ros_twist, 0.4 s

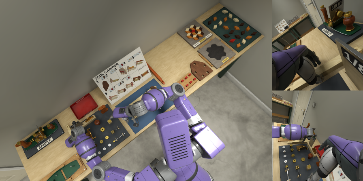R 464 122 302, 0 21 -98, 73 67 15, 61, tips 15 -5 124, 15 99 125, 6 44 74, -10 40 66. L 616 486 31, 6 0 -100, -3 -100 0, 33, tips 15 -23 124, 24 -71 125, 7 -71 125, -10 -40 66. Base. Camera 178 108 1349, 33 -16 -93, -61 -79 -8

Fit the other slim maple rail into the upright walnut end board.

right_twist: {linear: {x: 0.000, y: 0.000, z: 0.000}, angular: {x: 0.00, y: 0.00, z: 0.00}}
right_gripper: {position: 0.061}
right_thumb: {thumb_x: 0.000, thumb_y: 0.000, thumb_z: 0.000}
right_index: {index_x: 0.000, index_y: 0.000, index_z: 0.000}
right_middle: {middle_x: 0.000, middle_y: 0.000, middle_z: 0.000}
right_ring: {ring_x: 0.000, ring_y: 0.000, ring_z: 0.000}
left_twist: {linear: {x: 0.001, y: 0.013, z: -0.028}, angular: {x: 0.00, y: 0.00, z: 0.00}}
left_gripper: {position: 0.033}
left_thumb: {thumb_x: 0.000, thumb_y: 0.000, thumb_z: 0.000}
left_index: {index_x: 0.000, index_y: 0.000, index_z: 0.000}
left_middle: {middle_x: 0.000, middle_y: 0.000, middle_z: 0.000}
left_ring: {ring_x: 0.000, ring_y: 0.000, ring_z: 0.000}
cmd_vel: {linear: {x: 0.000, y: 0.000}, angular: {z: 0.000}}
